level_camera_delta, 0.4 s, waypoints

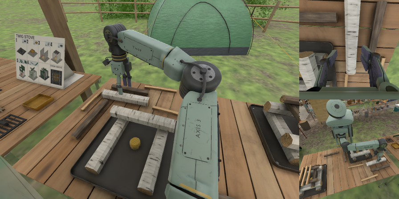R -130 362 530, 0 100 -1, 28 1 96, 68. Base. Camera 458, 0 64 77, 100 0 0

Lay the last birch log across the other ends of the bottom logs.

R498547509501500500500 B500500500
